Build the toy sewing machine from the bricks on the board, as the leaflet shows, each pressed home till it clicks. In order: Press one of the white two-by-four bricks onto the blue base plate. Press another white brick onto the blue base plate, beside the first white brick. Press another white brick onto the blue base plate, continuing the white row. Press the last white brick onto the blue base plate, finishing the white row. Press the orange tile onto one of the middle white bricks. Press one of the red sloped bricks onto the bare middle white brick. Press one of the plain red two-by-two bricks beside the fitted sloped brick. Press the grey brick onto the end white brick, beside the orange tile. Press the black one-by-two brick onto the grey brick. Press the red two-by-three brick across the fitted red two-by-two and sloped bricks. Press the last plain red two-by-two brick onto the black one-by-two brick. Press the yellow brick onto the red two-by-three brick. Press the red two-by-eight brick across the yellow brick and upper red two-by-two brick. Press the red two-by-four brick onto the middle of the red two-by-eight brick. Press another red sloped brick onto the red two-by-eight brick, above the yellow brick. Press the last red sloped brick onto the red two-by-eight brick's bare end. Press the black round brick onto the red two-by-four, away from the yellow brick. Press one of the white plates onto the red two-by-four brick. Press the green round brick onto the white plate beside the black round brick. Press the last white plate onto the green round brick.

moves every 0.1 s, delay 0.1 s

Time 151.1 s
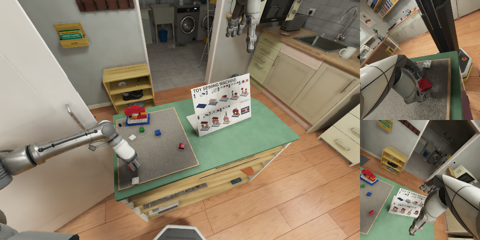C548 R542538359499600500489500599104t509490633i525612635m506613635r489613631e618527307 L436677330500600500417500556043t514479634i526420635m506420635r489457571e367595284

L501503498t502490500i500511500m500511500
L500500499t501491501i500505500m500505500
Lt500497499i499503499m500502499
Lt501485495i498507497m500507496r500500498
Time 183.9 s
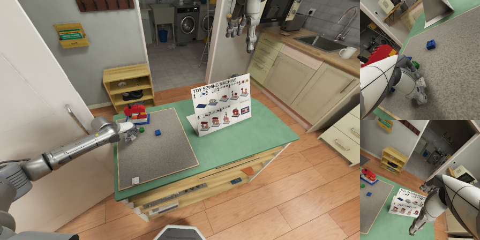C548 R542538359499600500489500599104t509490633i525612635m506613635r489613631e618527307 L428682376500600500439500421013t516470622i518429623m507453574r489456566e373607282

L503456521499487499500
L505452530499482498500t501492498i501508497m500499497r500499498
L506452537500478498500
L507454543500474498500
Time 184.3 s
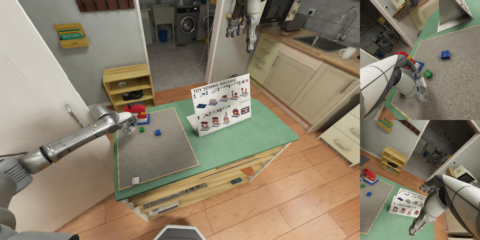C548 R542538359500600500489500599104t509490633i525612635m506613635r489613631e618527307 L429665385502600499453500412013t516470622i519429624m507452570r489455562e374604286

L507457546500472498500t501492498m500500499r500499499
L507464546500472497500
L507472543500473498500e536495537
L506486534501478499500
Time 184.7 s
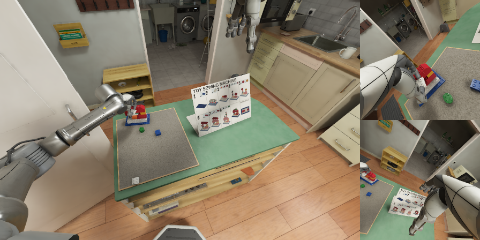C548 R542538359500600500489500599104t509490633i525612635m506613635r489613631e618527307 L432648403506600499490500401013t516470622i518429624m507452568r489454561e385604299

L504500525501484500500
L502510513501491500500
L500513504501496500500
L500509499
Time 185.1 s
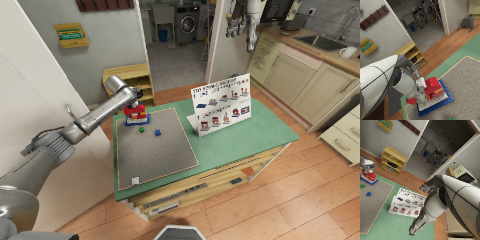C548 R542538359499600500489500599104t509490633i525612635m506613635r489613631e618527306 L433646415508600501514500401013t516470623i518429624m507452568r489454561e395603307

hold
hold
hold
hold
hold
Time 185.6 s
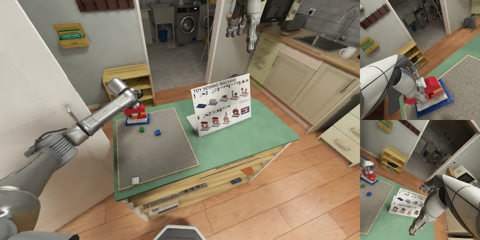C548 R542538359499600500489500599104t509490633i525612635m506613635r489613631e618527307 L434649415508600502515501401013t516470623i518429624m507452568r489454561e396604307

hold
L500501498500500501500
L500503498500500502500
L501504499
L501502500500500501500
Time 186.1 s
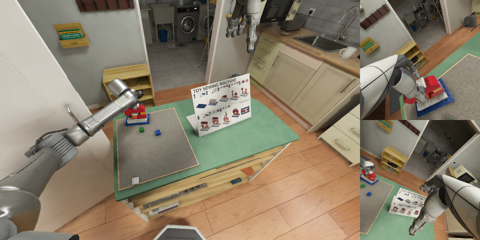C548 R542538359499600500489500599104t509490633i525612635m506613635r489613631e618527307 L434650415507600502515501401013t516470623i518429624m507452568r489454561e397605307

L500500499
L499500499
hold
L500500500
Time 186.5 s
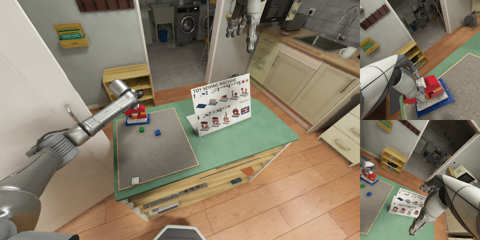C548 R542538359499600500489500599104t509490633i525612635m506613635r489613631e618527307 L433650415506600502515501401013t516470623i518429624m507452568r489454561e397605307

L500500500
L499501499
L499505498
L500509498
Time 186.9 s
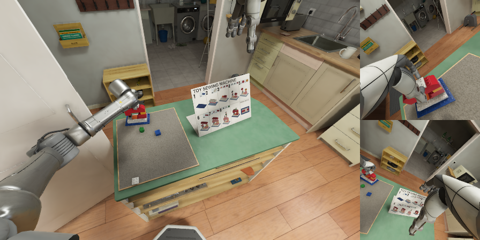C548 R542538359499600500489500599104t509490633i525612635m506613635r489613631e618527307 L433651415506600502515501401013t516470623i518429623m507452568r489454561e397605308

L500512497
L499513497499500500500
L499513498
L499511498
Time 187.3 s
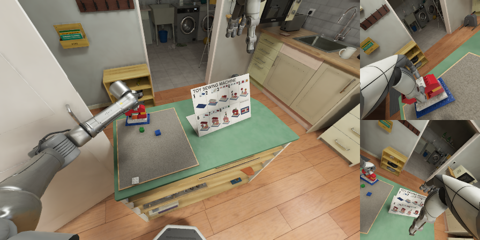C548 R542538359499600500489500599104t509490633i525612635m506613635r489613631e617527308 L433652416506600502515502401013t516470622i518429622m507452568r489454561e398606308

hold
hold
L500501499500500500500t501493499i501507498
L500494499t500498499i500503499
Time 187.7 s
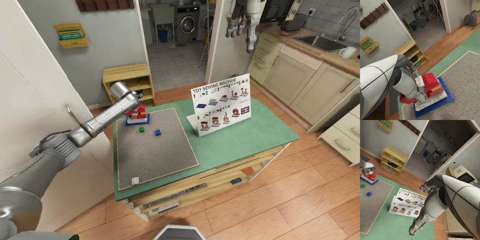C548 R542538359499600500489500599104t509490633i525612635m506613635r489613631e618527307 L433654415506600502515501401014t516471622i518428623m507452568r489454561e398606307

L500494499t500500499i500500499
Lt500500499i500500499
Lt500500499i500499500
L501495498t500501500
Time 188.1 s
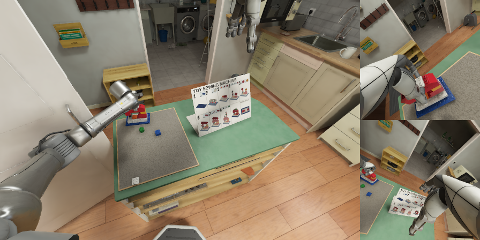C548 R542538359499600500489500599104t509490633i525612635m506613635r489613631e618527307 L434653415506600502515501401017t516472622i518427623m507452568r489454561e398606307

L501489495501501500500t500503500i500497500
L502483490500503501500t499507501i500493500m500501504r500501503
L506481475499507502500i499494500m500501507r500501506
L511485460499511502500m500502508r500501506
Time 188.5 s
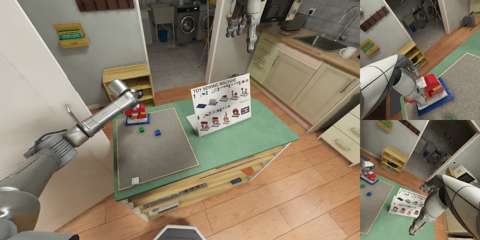C548 R542538359499600500489500599104t509490633i525612635m506613635r489613631e618527307 L434648413505600502512501401023t515476622i518422623m507453570r489454562e396605306

L512504452499513503500m500500507r500501506e476506476
L511525453499513503500m500500505r500501505
L509543464499510502500r500501504
L506551478499506501500m500500502
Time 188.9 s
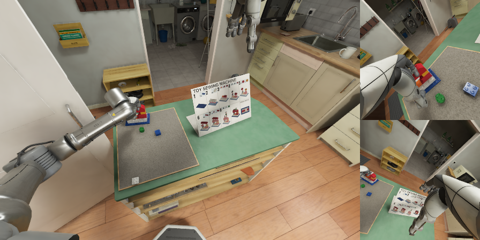C548 R542538359499600500489500599104t509490633i525612635m506613635r489613631e618527307 L438652395501600501495501400026t515479622i517420623m507453579r489456570e387608297

L504549489
L501540495499501500500
L501529497
L500519498
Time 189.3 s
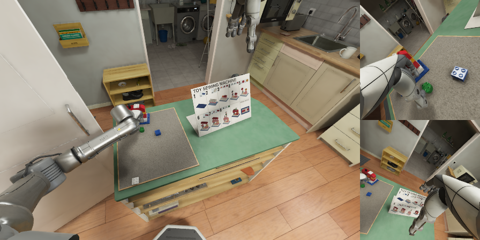C548 R542538359499600500489500599104t509490633i525612635m506613635r489613631e618527307 L440670391500600500491500400026t515479622i517420623m507453580r489456571e389616290

L500509498
hold
hold
hold
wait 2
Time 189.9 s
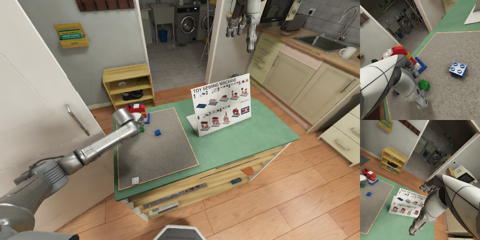C548 R542538359499600500489500599104t509490633i525612635m506613635r489613631e618527307 L440675390500600500491500400026t515479622i517420623m507453580r489456571e391618289

hold
L500508499
L500516499501501500500
L500515499
L500507499
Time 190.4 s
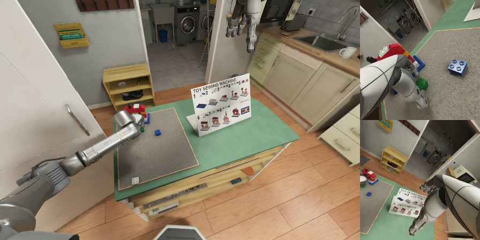C548 R542538359499600500489500599104t509490633i525612635m506613635r489613631e618527307 L439679391500600500490500401026t515479622i517420623m507453580r489456571e392619289

L501502499
hold
hold
hold
Lt500496500i500503501
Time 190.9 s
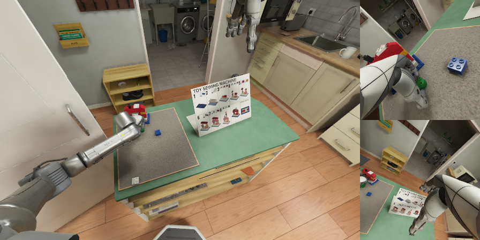C548 R542538359499600500489500599104t509490633i525612635m506613635r489613631e618527307 L440681391500600500490500401026t515479622i517420623m507453580r489456571e393620289

Lt501493500i501506501
Lt502490500i501509500
Lt502489500i502511500
Lt500498499i500503499
Lt500494498i501508497m500500498r500500498
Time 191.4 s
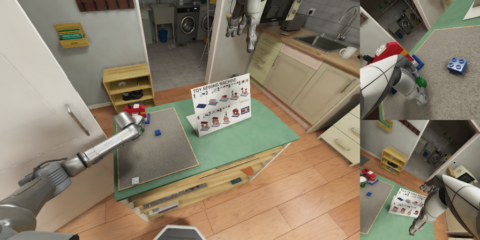C548 R542538359499600500489500599104t509490633i525612635m506613635r489613631e618527307 L440681391500600500490500401015t516471623i518427624m507453580r489456571e393620289

Lt501488496i502513494m500500496r500500497
Lt501485495i503515493r500500497
Lt501484495i502515494m500500497r500500497
Lt501484496i502515494m500500497r500500497
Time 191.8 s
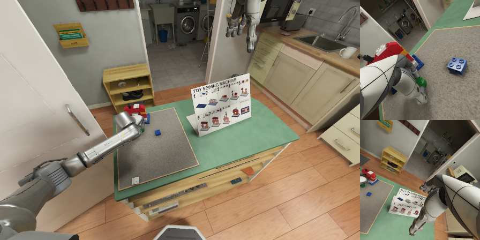C548 R542538359499600500489500599104t509490633i525612635m506613635r489613631e618527307 L440681391500600500490500401014t516471622i518429623m507453577r489456569e393620289

Lt501484496m500500497r500500497
Lt501484496m500500497r500500497
L500494499t501485496m500500497r500499497
L500484499t501485496m500500497r500499497e495492505
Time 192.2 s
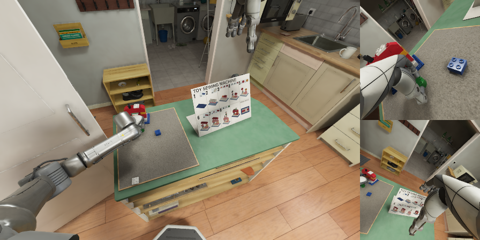C548 R542538359499600500489500599104t509490633i525612635m506613635r489613631e618527307 L440681391500600500490500401013t516470622i518429623m507453573r489456565e393620289

L499469500t501485496m500500497r500499497e491486508
L498455503500499500500t501484495m500499497r500499498e489482512
L498445508500497500500t501484495e491478517
L496440516500495500500t501484495r500498499
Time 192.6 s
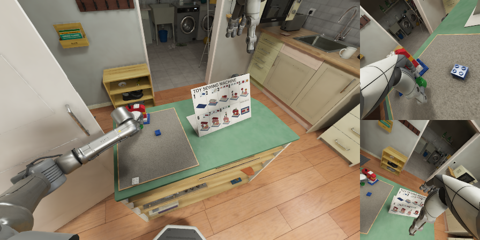C548 R542538359499600500489500599104t509490633i525612635m506613635r489613631e618527307 L439672391500600501490501400013t516470622i518429623m507453570r489455562e389615290

L493443526499493500500t501485496m500499499
L489454536499491500500t501485496
L489468540500490500500t501485496
L489484539500489500500t501485496
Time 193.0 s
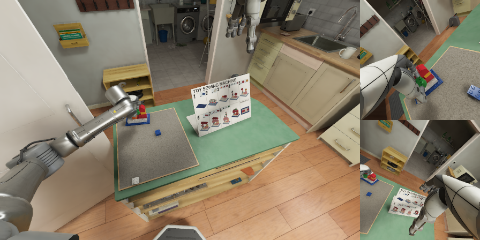C548 R542538359499600500489500599104t509490633i525612635m506613635r489613631e618527307 L437650400500600500498500400014t516470622i518429623m507452568r489453560e389606301

L491497530500491501500t501485496
L495506518500495501500t501484496
L498508507501498501500t501484495
Lt501484495
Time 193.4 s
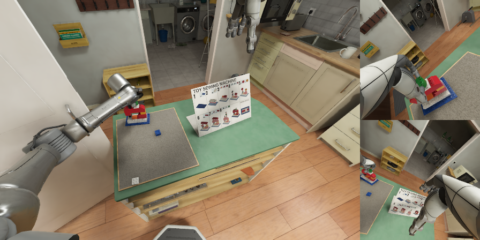C548 R542538359499600500489500599104t509490633i525612635m506613635r489613631e618527306 L433645415500600499512499401014t516470622i518429623m507451568r489453560e397602309

Lt501485495
Lt501485496
Lt501485496
Lt501485496
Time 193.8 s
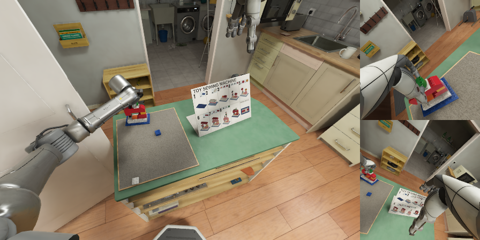C548 R542538359499600500489500599104t509490633i525612635m506613635r489613631e618527307 L433646415500600500512500401014t516470622i518429623m507451568r489453560e397602309

Lt501485496
Lt501485496
Lt501485496
Lt501485495
Lt501485495
L500500498t501485495
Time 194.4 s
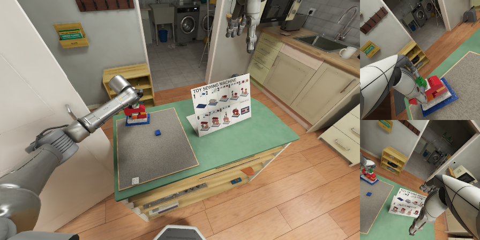C548 R542538359499600500489500599104t509490633i525612635m506613635r489613631e618527307 L433647415500600500512500401014t516470622i518429623m507451568r489453560e397602309

L501502498501500499500t501485496
L501502498502501499500t501485496
L501502498t501485496
L500501499t501485496
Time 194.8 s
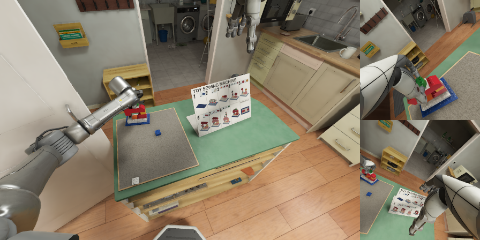C548 R542538359499600500489500599104t509490633i525612635m506613635r489613631e618527307 L433648415501600501512501401014t516470622i518429623m507451568r489453560e397603308

L499500499t501485496
L499500499t501485496
L500499500t501485496
Lt501485496
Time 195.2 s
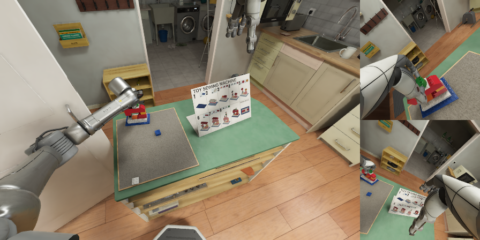C548 R542538359499600500489500599104t509490633i525612635m506613635r489613631e618527307 L433648415501600502512502401014t516470622i518429623m507451568r489453560e397604308

L500500499t501485496
L499502498t501485495
L500505498t501485495
L500508498t501485496
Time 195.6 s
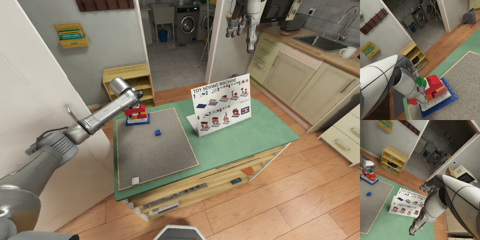C548 R542538359499600500489500599104t509490633i525612635m506613635r489613631e618527307 L433649415501600502511502401014t516470621i518429623m507451568r489453560e397604308

L500510498t501485496
L500510498t501485497
Lt501485496
Lt501485497
Lt501485497
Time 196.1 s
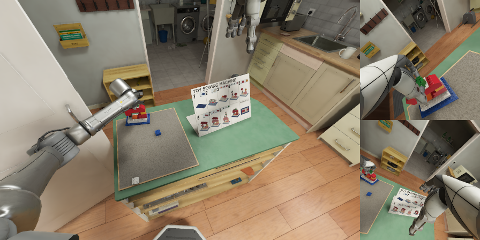C548 R542538359499600500489500599104t509490633i525612635m506613635r489613631e618527307 L433650416501600502512502401014t516470621i518429623m507451568r489453560e398604309

L499507498499500500500t501485497
Lt501485497
Lt501485497
L500505498t500492499i501508498
L500501499500500500500t500500499i500501500
L500499499t500501500i500499500
L500499499
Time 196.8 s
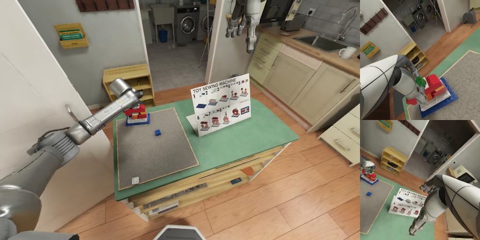C548 R542538359499600500489500599104t509490633i525612635m506613635r489613631e618527307 L433650416500600502512502401015t516471621i518428623m507451568r489453560e398604309

Lt500500501i500499500
L500498498t500501500i500499500
L500493497t499504500i499495500m500500501
L500484496t499507500i499492500m500501506r500502505
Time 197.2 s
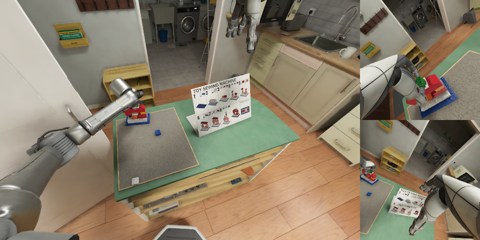C548 R542538359499600500489500599104t509490633i525612635m506613635r489613631e618527307 L433649416500600502512502401018t516473622i518427623m507451568r489453560e398604308

L502477487500499500500m500502508e490493499
L504475470t499503500m500502508r500501506
L506483453500499500500i500500501m500500506r500501506
L507494442499499500500m500500504r500501505
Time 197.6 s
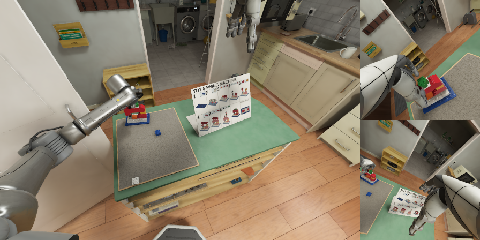C548 R542538359499600500489500599104t509490633i525612635m506613635r489613631e618527306 L433643412500600502512502401027t515479622i517419623m507453574r489455565e392603306

L508505437499499500500m500499503r500502504
L509511436499499500500t500500501m500500502r500501502
L509515437498498500500e485517465
L509517438e487515465
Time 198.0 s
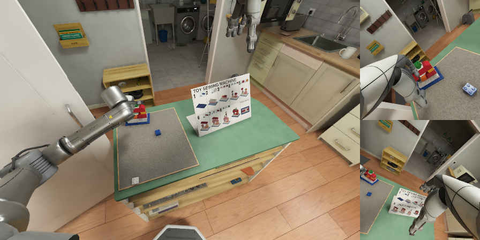C548 R542538359499600500489500599104t509490633i525612635m506613635r489613631e618527307 L437642386500600503514503401027t515479622i517420624m507453580r489457571e384610292

L509519438498499500500e490516463
L508520437e493518462
L508521437499499500500e495518460
L508523438499498500500e496516460
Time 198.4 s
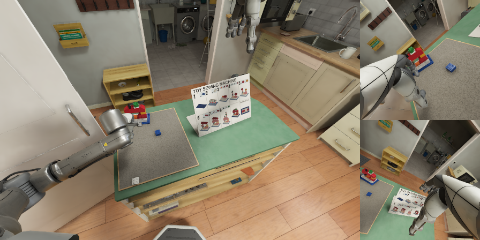C548 R542538359499600500489500599104t509490633i525612635m506613635r489613631e618527307 L440649361500600502516502401026t515479622i517420624m507453580r489457571e379617276

L509524440
L509526440498499500500
L509527442498499500500
L508527445499499500500e502510458
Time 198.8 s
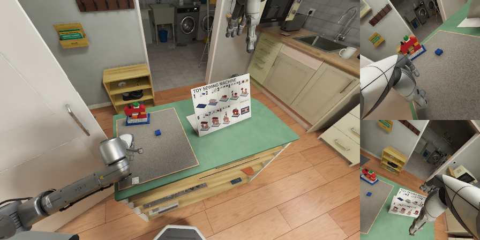C548 R542538359499600500489500599104t509490633i525612635m506613635r489613631e618527307 L443659336500600501518501402026t515479622i517420624m507453580r489457571e377623257

L507526452499499500500e502507462
L505524462e502505469
L504522473e503504477
L502517483e502502486
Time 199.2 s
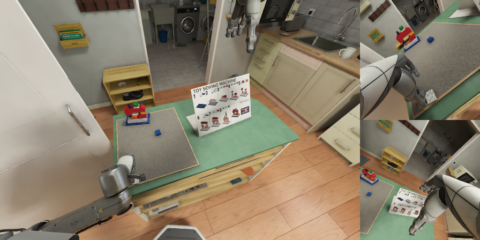C548 R542538360499600500489500599104t509490633i525612635m506613635r489613631e618527308 L445670317500600500519500402026t515479622i517420624m507453580r489457571e378627241

L501511491e502501493
L500505497500499500500e501501499
hold
hold
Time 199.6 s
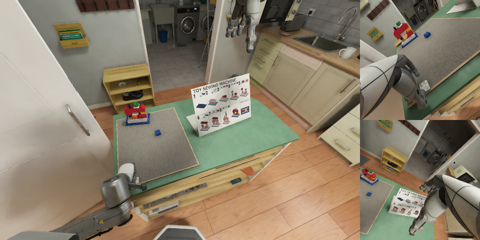C548 R542538360499600500489500599104t509490633i525612635m506613635r489613631e618527308 L446675312500600500520500402026t515479622i517420624m507453580r489457571e378627236

hold
hold
L500499499
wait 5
L500500499
hold
hold
hold
L500510499500501500500
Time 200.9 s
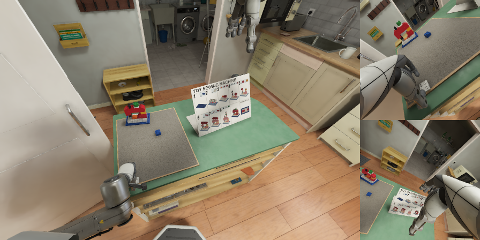C548 R542538360499600500489500599104t509490633i525612635m506613635r489613631e618527308 L446675312500600500520500402026t515479622i517420624m507453580r489457571e378627236

L500520499
L500519499
L500510499
L500503499
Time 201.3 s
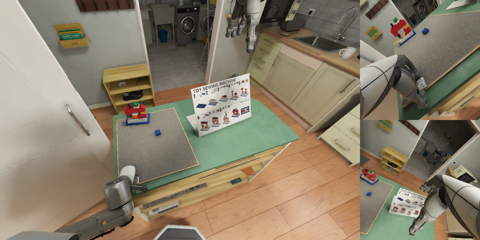C548 R542538360499600500489500599104t509490633i525612635m506613635r489613631e618527308 L446682312500600500519500402026t515479622i517420624m507453580r489457571e379628235

hold
hold
Lt500497500i500504500
Lt501493500i501507500
Lt501490500i501510500
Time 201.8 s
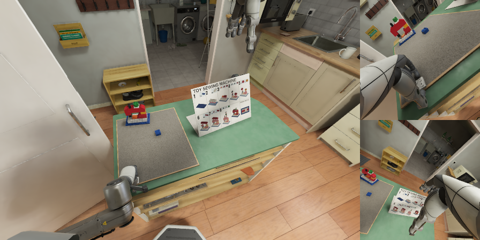C548 R542538360499600500489500599104t509490633i525612635m506613635r489613631e618527308 L446682312500600500519500402024t515478623i517422624m507453580r489457571e379628235

Lt502489500i501506500
Lt501495500i501506500
Lt500499499i500502499
Lt500497498i501506497m500500498r500500499
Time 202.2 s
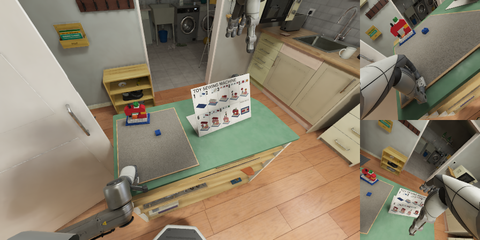C548 R542538360499600500489500599104t509490633i525612635m506613635r489613631e618527308 L446682312500600500519500402013t516470623i518428624m507453580r489457571e379628235

Lt500496498m500500497r500500497
L500500499t500495499m500500496
Lt500494499i500505499m500500497r500500497
Lt501493498i501506498m500500497r500500497
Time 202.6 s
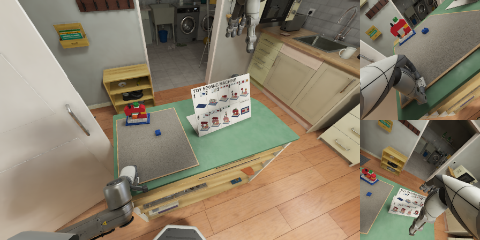C548 R542538360499600500489500599104t509490633i525612635m506613635r489613631e618527308 L446682312500600500519500402013t516471622i518430623m507453577r489457568e379628235

Lt501492498i501507498m500500497r500500497
L500496502
L499489507t501492498i501508498m500500497r500499497
L498481518
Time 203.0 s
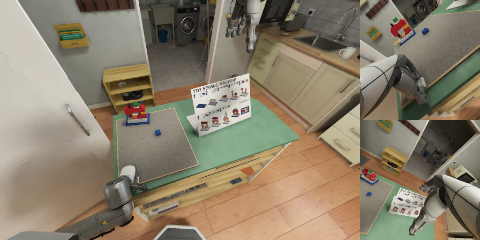C548 R542538360499600500489500599104t509490633i525612635m506613635r489613631e618527308 L446681313500600500519500402013t516470622i518429624m507453573r489457565e379628235

L496476531t500492498i501508497m500500497r500499497e495495532
L494472542500501499500
L493471550t500492498m500499497r500499498
L493472554501501499500
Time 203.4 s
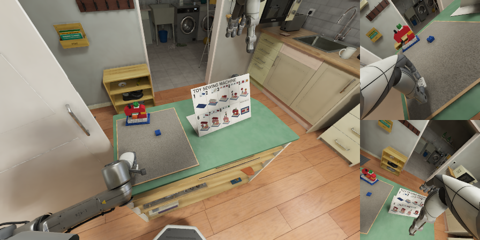C548 R542538360499600500489500599104t509490633i525612635m506613635r489613631e618527308 L444671327501600500519500402013t516470622i518430624m507453570r489455562e378626246

L493473556e499487547
L493474556501501499500t500492498m500499499r500499499
L493475556501501499500
L492476556501500498500
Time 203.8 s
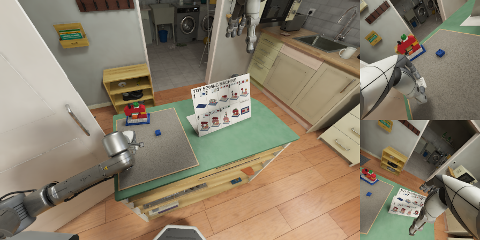C548 R542538359499600500489500599104t509490633i525612635m506613635r489613631e618527307 L441661351502600500517500402013t516470622i518430624m507452568r489454561e378621265

L492477557e506484541
L492478557501501499500e508482541
L492478557502501499500e510482540
L493479557e513482539
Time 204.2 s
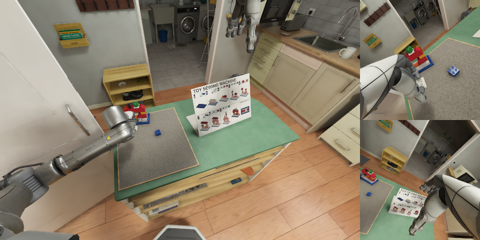C548 R542538359500600500489500599104t509490633i525612635m506613635r489613631e618527307 L438652375504600500516500401013t516470623i518430624m507451568r489454560e380615281

L493479557502500499500
L493480556
L493482554501501499500
L493486549501501499500
